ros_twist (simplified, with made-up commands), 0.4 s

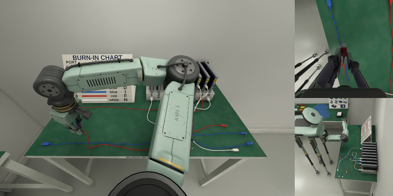R 508 294 923, 3 15 -99, 97 -22 0, 15. Base. Head 0 43. Camera 239 0 1353, 73 0 -69, 0 -100 0

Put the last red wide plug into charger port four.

twist: {linear: {x: 0.107, y: -0.253, z: -0.020}, angular: {x: 0.03, y: -0.01, z: -0.76}}
gripper: {position: 0.000}
cmd_vel: {linear: {x: 0.000, y: 0.000}, angular: {z: 0.000}}
head: {pan: 0.00, tilt: 0.00}
